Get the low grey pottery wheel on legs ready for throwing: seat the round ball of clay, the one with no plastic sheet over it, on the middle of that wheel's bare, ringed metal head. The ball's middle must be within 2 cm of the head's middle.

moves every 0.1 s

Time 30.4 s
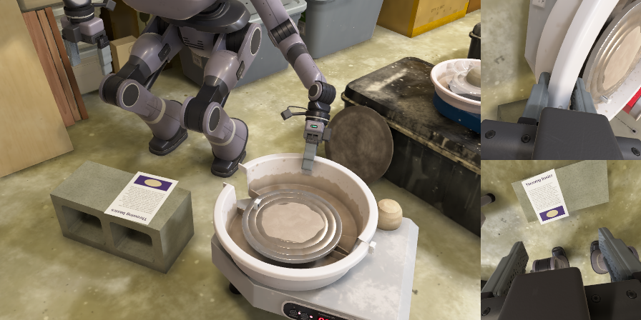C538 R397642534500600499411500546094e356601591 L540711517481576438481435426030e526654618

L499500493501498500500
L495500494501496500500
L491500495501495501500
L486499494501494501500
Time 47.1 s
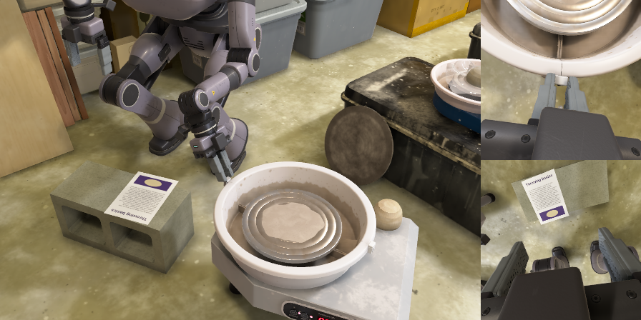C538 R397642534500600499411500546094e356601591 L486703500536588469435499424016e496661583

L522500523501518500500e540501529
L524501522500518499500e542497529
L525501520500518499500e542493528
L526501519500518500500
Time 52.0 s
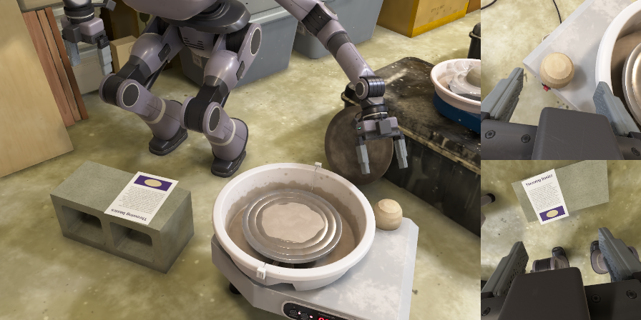C538 R397642534500600499411500546094e356601591 L587695497516572433403500476093e550635598

hold
hold
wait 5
R500501500
R500504500e500504500 Le502501502
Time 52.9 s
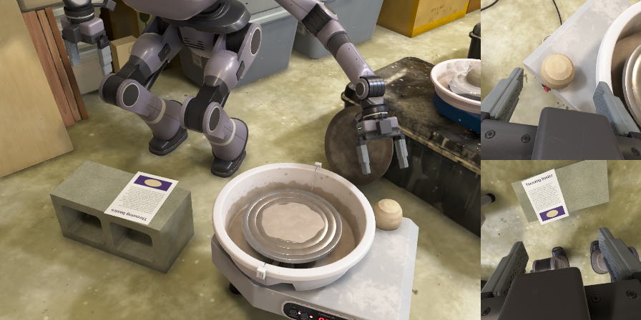C538 R397642534500600499411500546094e356601591 L587695497516572432403500476093e550635598

R500509500e500509500 Le504504504
R500513500e500514500 L499499500e505508505
R500516500e500516500 Le504511505
R500518500e500518500 L500499500e504512505
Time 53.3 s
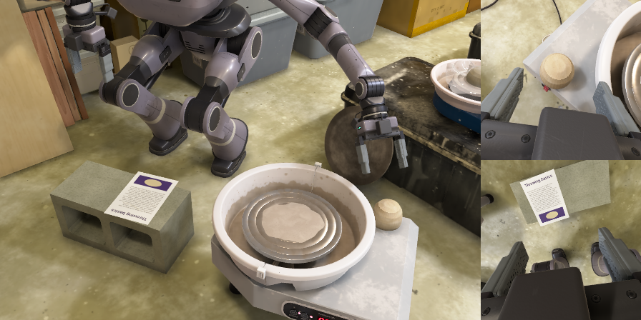C538 R397648534500600499411500546094e356606591 L587695497517572432403500476093e552638600

R500519500e500519500 Le505513505
R500518500e500519500 Le505512504
R500516500e500516500 L500500499e504511503
R500513500e500513500 L500500499e503509502
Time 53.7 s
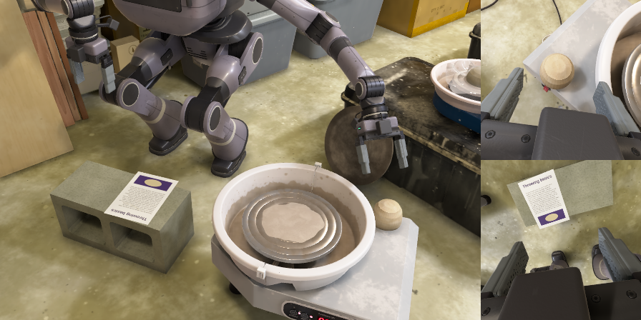C538 R397656534500600499411500546094e356613591 L587695497516572432403500476093e554643602

R500509500e500509500 L500501500e502507502
R500504500
hold
hold
hold
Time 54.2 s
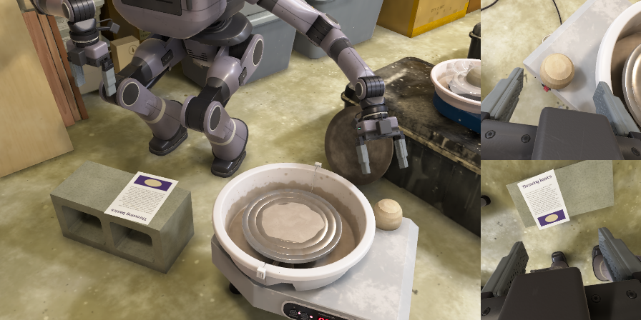C538 R397657534500600499411500546094e356616591 L587695497516572432403500476093e554645602

L500513498
L501527496
L502538495500501500500
L502541494
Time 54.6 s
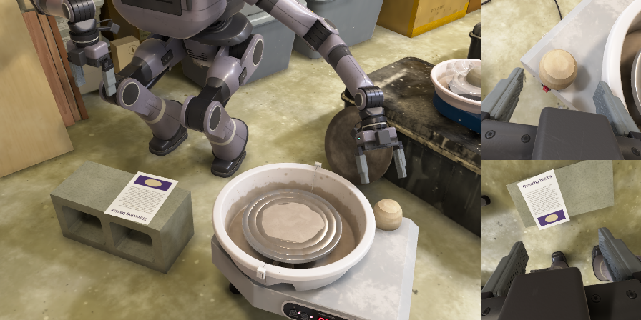C538 R397657534500600499411500546094e356616591 L588704496516572432403500477093e552648598

L502538490
L503531485
L504525482
L505522482
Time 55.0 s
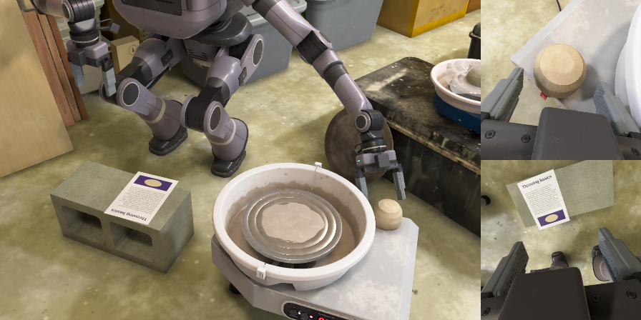C538 R397657534500600499411500546094e356616591 L589718490516572432403500477093e546652585

L504517484
L503512488
L501507494
hold
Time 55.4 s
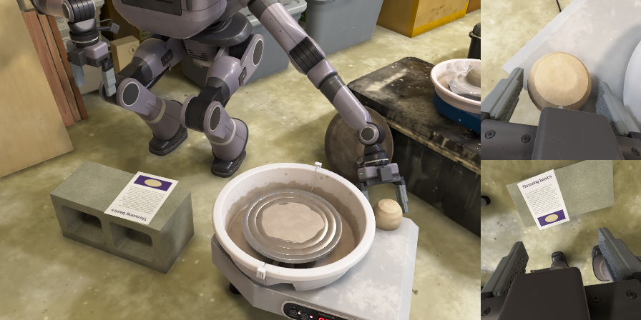C538 R397657534500600499411500546094e356616591 L590723485516571432403500477093e540652572

hold
L501500500500500500497
hold
L500500500
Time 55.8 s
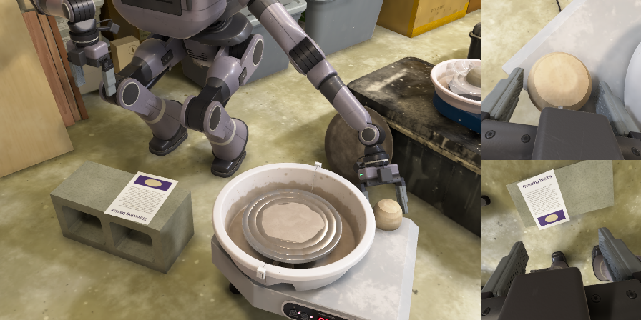C538 R397657534500600499411500546094e356616591 L590724485516572432403500477093e540651571

hold
L500500501500500500497
hold
L500500500500500500497
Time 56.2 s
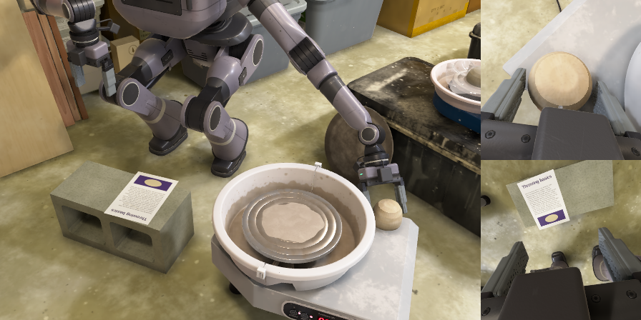C538 R397657534500600499411500546094e356616591 L590723485516572432403500477087e540651572

hold
L500500500500500500497
L500500500
L500500500500500500497
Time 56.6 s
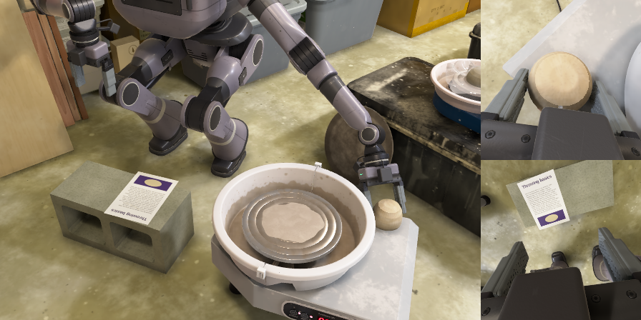C538 R397657534500600499411500546094e356616591 L590723485516572432403500477082e540651572

hold
L499500500500500500497
hold
L499500500500500500497
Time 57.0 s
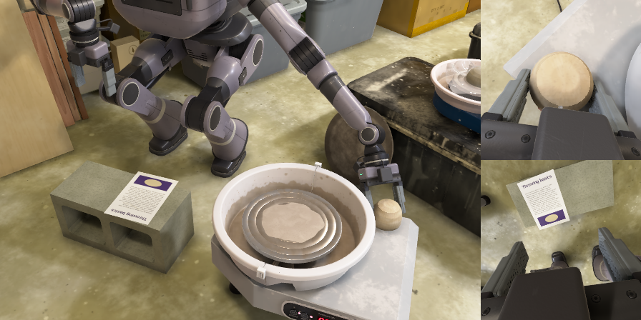C538 R397657534500600499411500546094e356616591 L590723485516572432403500477077e540652572

hold
hold
hold
L501494500
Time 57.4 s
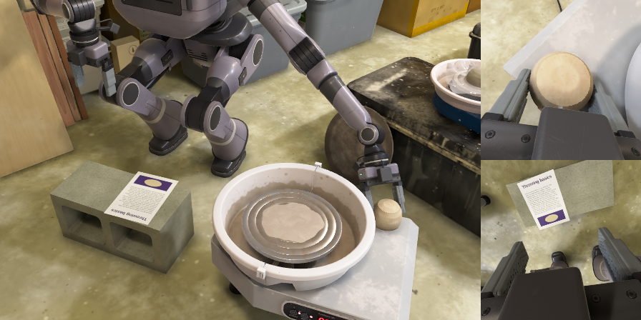C538 R397657534500600499411500546094e356616591 L590723485516572432403500477076e540652572

L503486500
L504474500
L505463498
L501461501
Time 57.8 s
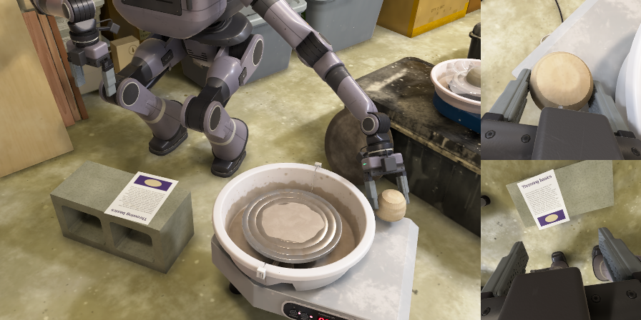C538 R397657534500600499411500546094e356616591 L592713485516572432403500477075e546650579

L499457499
L494457498
L487462496
L475469494
